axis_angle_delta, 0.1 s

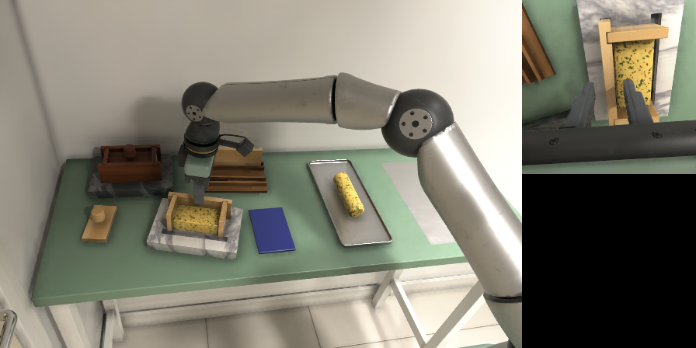R 509 457 93, 0 1 -100, -97 25 0, 32. Camera -118 510 711, 72 -21 -66, -18 -98 11

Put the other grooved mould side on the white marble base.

position: 2.5 -1.9 2.9; rotation: 0.80 -0.19 0.57 3.1
